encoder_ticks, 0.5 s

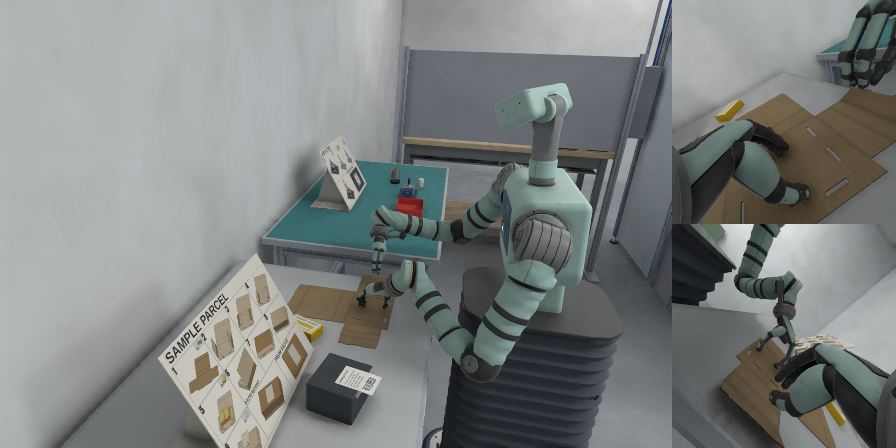R joints 26 29 -12 92 121 -97 -38, 438 -129 53, 0 42 -91, 0 91 42, 12, tips 13 31 103, 18 56 106, 4 56 105. L joints 18 14 -36 115 29 -89 80, 422 20 16, 5 -35 -94, -100 0 -6, 50, tips 13 -8 104, 17 -71 105, 4 -70 105. Torso joints 289. Base. Camera 263 1248 787, 21 -90 -38, -97 -23 2
2344,2383,1911,3090,3422,945,1617,12,13,31,103,18,56,106,4,56,105,2249,2207,1637,3359,2376,1035,2956,50,13,-8,104,17,-71,105,4,-70,105,289,0,0,2048

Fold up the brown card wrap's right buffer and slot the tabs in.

2330,2397,1914,3046,3422,930,1568,20,12,23,104,18,56,106,4,56,105,2245,2211,1628,3345,2358,1059,2953,53,10,-6,104,17,-70,105,3,-72,106,288,0,0,2048
